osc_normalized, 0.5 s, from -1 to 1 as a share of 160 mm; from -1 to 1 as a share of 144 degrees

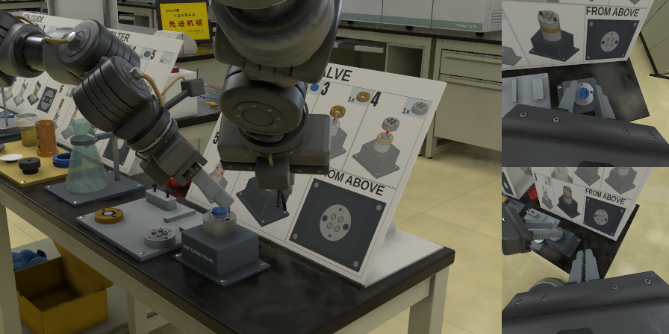R 587 -214 178, 47 53 -71, 76 -65 0, 3. L 597 -50 107, 66 -13 -74, -19 -98 0, 31. Base. Camera 194 -764 423, 51 80 -32, 84 -54 0

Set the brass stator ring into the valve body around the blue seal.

[0.000, 0.000, 0.000, 0.000, 0.000, 0.000, 1.00, -0.140, 0.358, 0.054, 0.001, 0.004, -0.043, 0.33, 0.000, 0.000, 0.000]
